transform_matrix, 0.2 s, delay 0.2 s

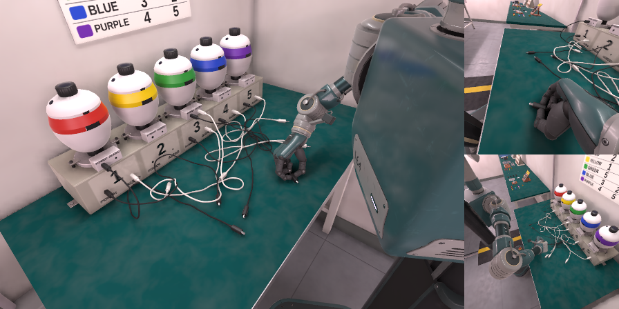R 148 -300 -3, -21 43 -88, 90 45 1, 1, tips 18 34 106, 19 57 108, 6 44 73, -10 40 65, -21 40 59. Base. Camera 234 264 538, 13 -77 -62, -99 -14 -3
matrix: -0.394 0.895 -0.208 0.148 0.787 0.445 0.427 -0.300 0.475 0.005 -0.880 -0.003; gripper: 0.001; thumb: 0.018 0.034 0.106; index: 0.019 0.057 0.108; middle: 0.006 0.044 0.073; ring: -0.010 0.040 0.065; little: -0.021 0.040 0.059
base: 0.000 0.000 0.000

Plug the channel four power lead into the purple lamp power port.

matrix: -0.394 0.895 -0.208 0.148 0.786 0.446 0.428 -0.301 0.475 0.005 -0.880 0.010; gripper: 0.000; thumb: 0.019 0.043 0.102; index: 0.021 0.048 0.103; middle: 0.006 0.044 0.069; ring: -0.010 0.040 0.061; little: -0.020 0.041 0.055
